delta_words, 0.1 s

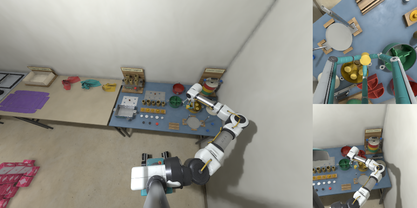R 336 975 551, 3 100 -1, -40 2 92, 29, tips 0 -19 197, 19 11 198, -18 11 198. Base. Head -4 59. Camera 1103, 0 86 51, 100 0 0

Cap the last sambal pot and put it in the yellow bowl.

R right 54 down 15 away 17 cw 9 open 1t500532487i459476480m539477480 B500500500
